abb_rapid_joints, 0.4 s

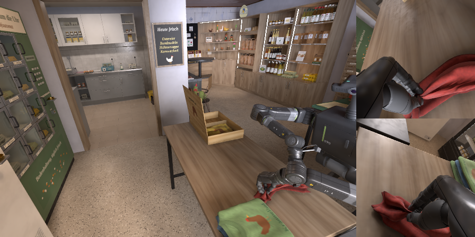R joints 108 22 -100 114 70 -51 41, 430 67 834, 0 0 -100, 51 86 0, 0, tips 14 35 126, 20 50 126, 5 50 127, -13 48 122, -28 49 109. L joints 88 26 -72 75 92 -66 -28, 602 44 833, 0 0 -100, -31 95 0, 0, tips 11 -33 125, 19 -48 125, 4 -50 127, -13 -47 122, -28 -49 109. Torso joints 171. Base. Camera 1169 528 1543, -23 -88 -42, -96 28 -6
T_ROB_R: MoveAbsJ [107.8,22.2,-99.9,113.6,69.8,-50.6,41.4], vmax, fine, tool0;
T_ROB_R: g_MoveTo 0.0;
T_ROB_R: Set_thumb [14.3,35.4,126.0];
T_ROB_R: Set_index [19.6,50.4,125.6];
T_ROB_R: Set_middle [4.7,50.3,127.0];
T_ROB_R: Set_ring [-12.7,47.8,122.1];
T_ROB_R: Set_little [-27.6,49.0,109.2];
T_ROB_L: MoveAbsJ [88.5,26.0,-71.6,75.3,92.1,-66.2,-27.6], vmax, fine, tool0;
T_ROB_L: g_MoveTo 0.4;
T_ROB_L: Set_thumb [11.1,-33.4,125.4];
T_ROB_L: Set_index [18.9,-47.8,124.5];
T_ROB_L: Set_middle [4.2,-49.6,126.6];
T_ROB_L: Set_ring [-12.7,-47.1,121.8];
T_ROB_L: Set_little [-28.0,-49.2,109.4];
Set_torso [171.3];
Set_base [0.0,0.0,0.0];

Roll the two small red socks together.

T_ROB_R: MoveAbsJ [106.9,22.2,-100.4,113.6,68.4,-50.3,41.8], vmax, fine, tool0;
T_ROB_R: Set_thumb [17.8,66.5,113.4];
T_ROB_R: Set_index [19.4,36.7,120.1];
T_ROB_R: Set_middle [4.8,40.8,121.9];
T_ROB_R: Set_ring [-12.6,47.6,121.9];
T_ROB_R: Set_little [-27.1,49.2,109.2];
T_ROB_L: MoveAbsJ [87.7,26.0,-71.7,75.2,91.7,-65.6,-28.0], vmax, fine, tool0;
T_ROB_L: g_MoveTo 0.0;
T_ROB_L: Set_thumb [17.4,-63.0,113.8];
T_ROB_L: Set_index [19.5,-35.0,118.9];
T_ROB_L: Set_middle [4.9,-40.9,121.9];
T_ROB_L: Set_ring [-12.7,-47.8,121.8];
T_ROB_L: Set_little [-27.9,-49.2,109.4];
Set_base [0.0,-0.2,0.0];
